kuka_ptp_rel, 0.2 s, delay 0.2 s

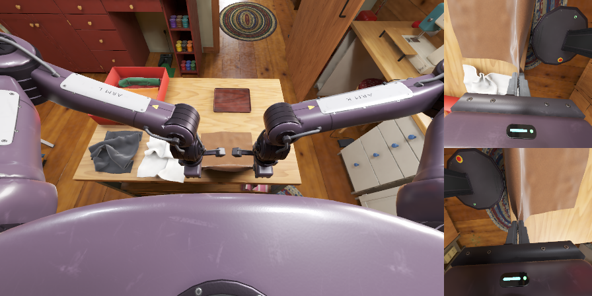R joints 94 38 -117 130 -69 -18 89, 310 -129 153, 11 1 -99, 99 0 11, 3. L joints 95 28 -117 127 -68 -16 97, 310 91 152, 11 0 -99, -99 -1 -11, 3. Torso joints 823. Base. Head 0 63. Camera 96 0 718, 46 0 -89, 0 -100 0

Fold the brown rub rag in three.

R: PTP_REL {A1 -3.13, A2 -0.97, A3 -1.59, A4 -4.33, A5 2.74, A6 0.18, A7 -3.58}
R: GRIP(3.3)
L: PTP_REL {A1 -2.47, A2 -1.01, A3 -2.40, A4 -4.27, A5 3.70, A6 0.53, A7 -3.59}
L: GRIP(3.4)
SET_torso({t1 2.6})
